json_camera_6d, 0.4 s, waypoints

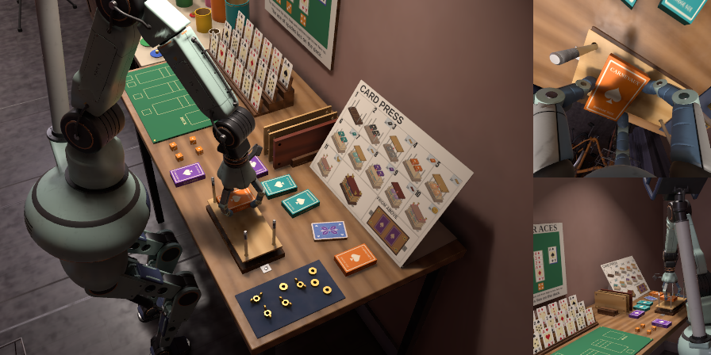R -73 64 1338, 0 70 71, 44 64 -63, 67, tips 0 -48 146, 32 21 145, -32 21 145. Base. Camera 1079, 0 -71 -71
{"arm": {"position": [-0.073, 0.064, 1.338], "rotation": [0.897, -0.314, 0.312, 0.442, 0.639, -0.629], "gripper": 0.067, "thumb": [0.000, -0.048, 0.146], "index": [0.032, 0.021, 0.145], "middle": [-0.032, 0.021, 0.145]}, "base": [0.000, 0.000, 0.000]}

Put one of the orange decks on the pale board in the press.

{"arm": {"position": [-0.074, 0.083, 1.353], "rotation": [0.896, -0.322, 0.304, 0.443, 0.642, -0.626], "gripper": 0.052, "thumb": [0.000, -0.035, 0.145], "index": [0.031, 0.012, 0.144], "middle": [-0.032, 0.012, 0.144]}, "base": [0.000, 0.000, 0.000]}
